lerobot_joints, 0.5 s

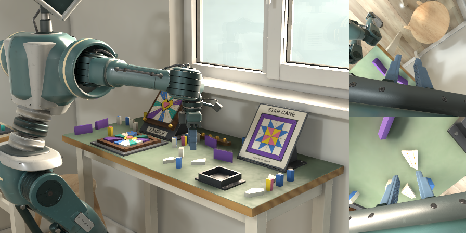R joints 80 75 -94 120 -98 80 -97, 365 -328 64, -1 0 -100, -61 -79 0, 35. L joints 88 99 -84 130 -87 92 -22, 289 398 155, 0 -1 -100, 80 60 -1, 28. Torso joints 351. Base. Camera -763 -1481 572, 65 72 -25, 74 -68 -2
{"right_j1.pos": 80.1, "right_j2.pos": 75.5, "right_j3.pos": -93.7, "right_j4.pos": 120.0, "right_j5.pos": -98.4, "right_j6.pos": 80.1, "right_j7.pos": -96.9, "right_grip.pos": 32, "left_j1.pos": 87.7, "left_j2.pos": 98.6, "left_j3.pos": -84.3, "left_j4.pos": 129.8, "left_j5.pos": -87.1, "left_j6.pos": 92.2, "left_j7.pos": -21.5, "left_grip.pos": 25, "t1.pos": 351.1, "forward.pos": 0.0, "left.pos": 0.0, "turn_left.pos": 0.0}

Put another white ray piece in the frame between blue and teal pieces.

{"right_j1.pos": 78.8, "right_j2.pos": 77.2, "right_j3.pos": -94.1, "right_j4.pos": 117.4, "right_j5.pos": -99.2, "right_j6.pos": 78.5, "right_j7.pos": -105.5, "right_grip.pos": 32, "left_j1.pos": 87.7, "left_j2.pos": 98.6, "left_j3.pos": -84.3, "left_j4.pos": 129.9, "left_j5.pos": -87.1, "left_j6.pos": 92.2, "left_j7.pos": -21.5, "left_grip.pos": 25, "t1.pos": 351.1, "forward.pos": -0.2, "left.pos": 0.0, "turn_left.pos": 0.0}
